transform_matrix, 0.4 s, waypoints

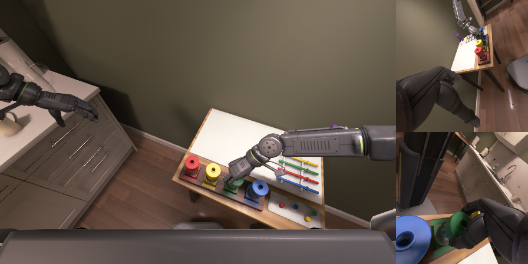R 312 -147 968, -1 -1 -100, -38 92 -1, 52, tips 13 7 105, 21 71 105, 5 72 105, -8 35 48, -18 34 43. L 436 392 1168, 0 1 -100, -26 97 1, 81, tips 13 10 103, 18 -89 104, 3 -90 105, -11 -90 102, -24 -88 86. Base. Head 0 55. Camera 124 2 1558, 57 0 -82, 0 -100 0
right matrix: -0.924 -0.381 -0.014 0.312 -0.381 0.924 -0.011 -0.147 0.017 -0.005 -1.000 0.968; gripper: 0.052; thumb: 0.013 0.007 0.105; index: 0.021 0.071 0.105; middle: 0.005 0.072 0.105; ring: -0.008 0.035 0.048; little: -0.018 0.034 0.043
left matrix: -0.965 -0.262 0.002 0.436 -0.262 0.965 0.007 0.392 -0.004 0.006 -1.000 1.168; gripper: 0.081; thumb: 0.013 0.010 0.103; index: 0.018 -0.089 0.104; middle: 0.003 -0.090 0.105; ring: -0.011 -0.090 0.102; little: -0.024 -0.088 0.086
base: 0.000 0.000 0.000
head: 0.000 0.960

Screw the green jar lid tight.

right matrix: -0.842 0.540 -0.011 0.312 0.540 0.842 0.010 -0.147 0.015 0.003 -1.000 0.965; gripper: 0.036; thumb: 0.017 0.051 0.090; index: 0.018 0.046 0.100; middle: 0.005 0.048 0.099; ring: -0.008 0.036 0.047; little: -0.018 0.035 0.043
left matrix: -0.965 -0.262 0.001 0.437 -0.262 0.965 0.009 0.391 -0.004 0.008 -1.000 1.168
